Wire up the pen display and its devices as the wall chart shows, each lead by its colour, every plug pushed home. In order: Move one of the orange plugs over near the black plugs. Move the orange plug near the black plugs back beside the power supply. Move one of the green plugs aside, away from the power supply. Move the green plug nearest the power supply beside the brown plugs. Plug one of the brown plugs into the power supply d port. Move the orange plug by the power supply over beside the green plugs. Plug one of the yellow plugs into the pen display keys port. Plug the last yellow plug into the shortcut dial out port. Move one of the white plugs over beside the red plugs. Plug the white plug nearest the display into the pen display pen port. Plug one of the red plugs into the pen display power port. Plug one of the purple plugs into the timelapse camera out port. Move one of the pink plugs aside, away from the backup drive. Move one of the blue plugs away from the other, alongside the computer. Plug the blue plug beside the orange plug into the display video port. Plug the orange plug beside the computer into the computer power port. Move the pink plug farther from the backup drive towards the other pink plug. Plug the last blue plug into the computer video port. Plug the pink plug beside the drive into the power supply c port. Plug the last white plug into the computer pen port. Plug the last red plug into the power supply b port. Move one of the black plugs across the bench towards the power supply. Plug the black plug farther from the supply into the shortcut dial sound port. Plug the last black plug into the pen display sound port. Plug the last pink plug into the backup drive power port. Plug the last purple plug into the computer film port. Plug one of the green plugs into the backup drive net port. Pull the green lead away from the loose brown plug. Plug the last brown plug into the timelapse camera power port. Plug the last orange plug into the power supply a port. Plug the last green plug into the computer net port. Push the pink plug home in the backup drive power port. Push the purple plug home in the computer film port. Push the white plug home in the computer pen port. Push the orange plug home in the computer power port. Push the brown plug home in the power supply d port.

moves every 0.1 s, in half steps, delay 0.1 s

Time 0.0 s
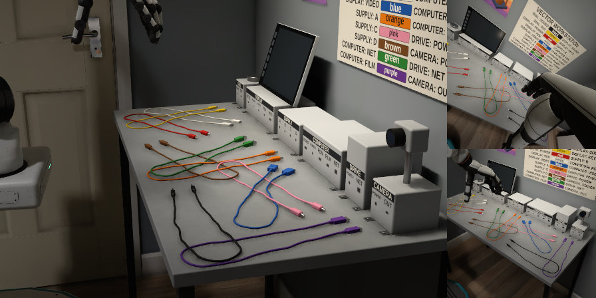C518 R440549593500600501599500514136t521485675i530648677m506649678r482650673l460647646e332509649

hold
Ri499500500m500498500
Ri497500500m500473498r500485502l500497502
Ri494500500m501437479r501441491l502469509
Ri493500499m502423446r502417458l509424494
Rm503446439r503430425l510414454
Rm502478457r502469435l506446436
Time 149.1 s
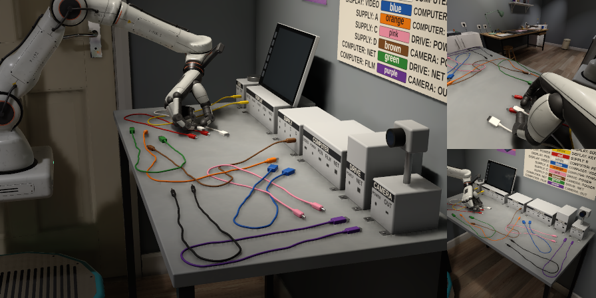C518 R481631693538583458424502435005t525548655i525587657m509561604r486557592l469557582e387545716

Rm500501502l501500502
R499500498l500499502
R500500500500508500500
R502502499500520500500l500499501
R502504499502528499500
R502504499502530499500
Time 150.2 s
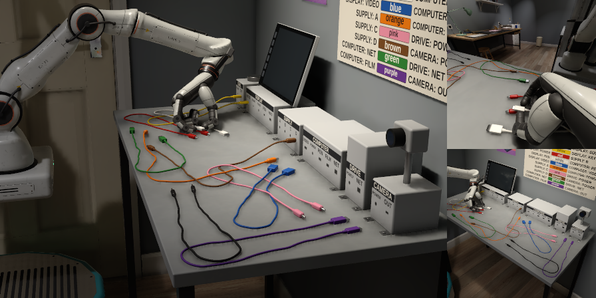C518 R481634692522583449407502463005t525548655i525587657m509562605r486557593l469555585e400557717

R497500499
hold
hold
Rt499501500i500498500
Rt500505500i501495500
Rt500505500i501495500
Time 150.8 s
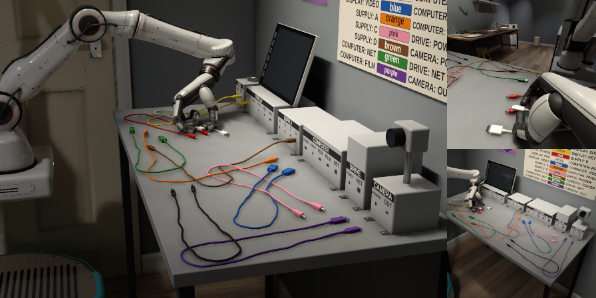C518 R481634692522583449407502464003t524549655i525585657m509562605r486557593l469555585e400557717

Rt500504500i501494500
Rt500499499i500498499
Rt500501498i500497497m500500497r500501498l501501498
Rm500499495r500500496l501501496
Rt500503499i500497499r500500496
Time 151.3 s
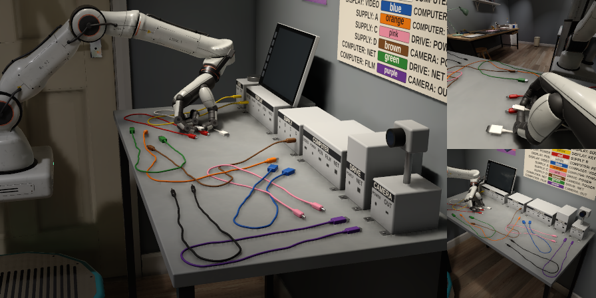C518 R481634692522583449407502464000t524550654i526581656m509562603r486557591l470556582e400557717

Rm500500495r500500496l501501496
Rm500500495r500500496l500501497
Rr500501496l500501497
Rm500501497l500501497
R499492498
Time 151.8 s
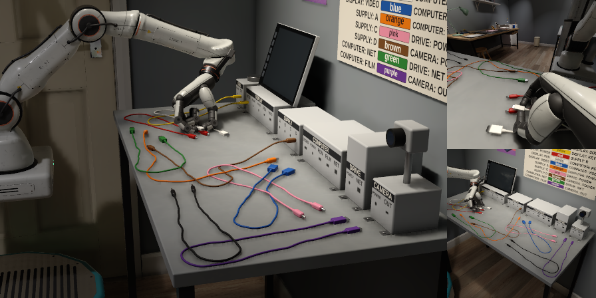C518 R481634692522583449407502464000t524551654i526581657m509562596r486558585l470558577e400557717

R499482498m500501498r499502498
R499474498
R499474498
R498484501
R499494498500502500500
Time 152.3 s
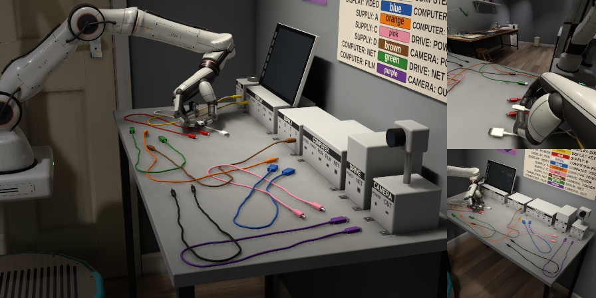C518 R481629692522583449407502464000t524551654i526581657m509563594r486559584l469558576e399556716

R499498498
R499498498500500500500
Rt501504499i501496498
Rt501510496i502491495m500500501r500500501l501499501
Rt502517492i503484491r500500499l501500500
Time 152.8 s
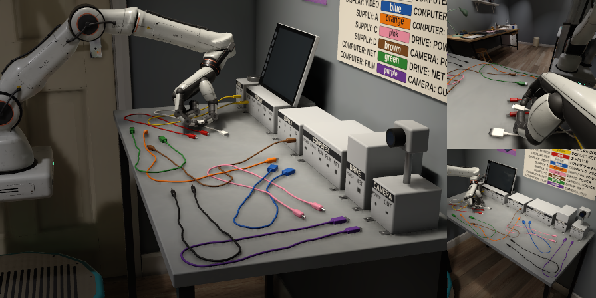C518 R481629692522583449407502464000t525551654i526581656m509563594r486559584l470558576e399556716

Rt503520490i504481489m500501498r500501498l500500498
Ri504481489m500501496r500501497l500501497
Rt503520490i504481489r500501497
Rm500500497r500501497l500501498
hold
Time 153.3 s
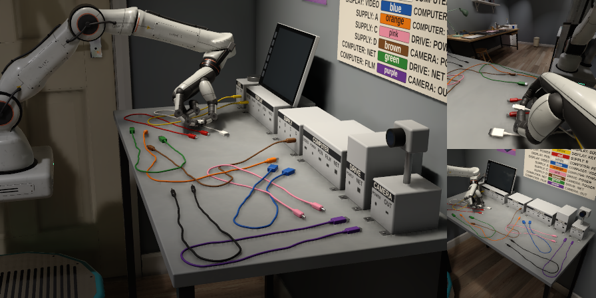C518 R481629692522583449407502464000t524553654i526580656m509563590r486560581l469559573e399556716

R504490503500488500500
R511480503500474500500
R514474506499466498500
R514474506499466498500
R515476508500466500500
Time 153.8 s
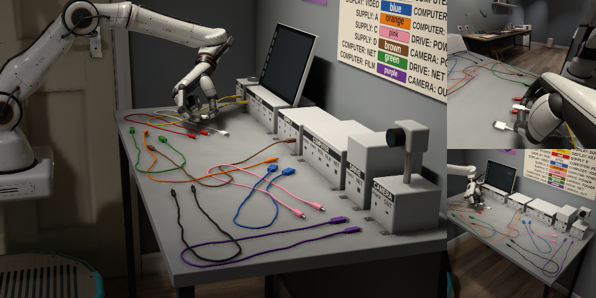C518 R485625694533583454417502445000t524553654i526580656m509563589r486560580l469559572e393550717

R514476506500464500500
R514480506499466498500
R514484506499466498500
R516490505499466498500
R515494503499466498500
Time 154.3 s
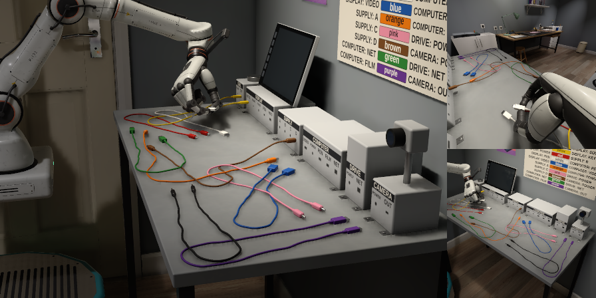C518 R491621696546582467439502421000t524553654i526580656m509563589r486560580l469559572e384542716

R515496503499466498500
R516498505502466499500
R516498505502466499500
R515498503499466498500
R515498503499466498500
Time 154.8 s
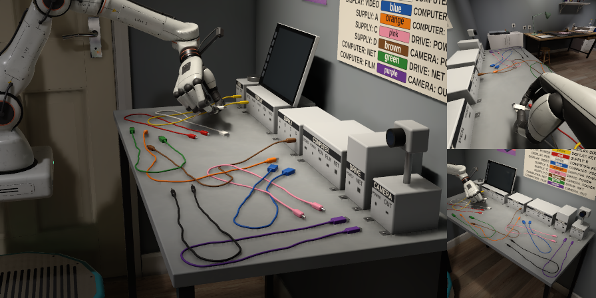C518 R496621699555582483468502405000t524553654i526580656m509563589r486560580l469559572e375537713

R515502503502466499500
R514506501502466499500
R515508503501464497500
R517508502501466497500
R517510502501466497500
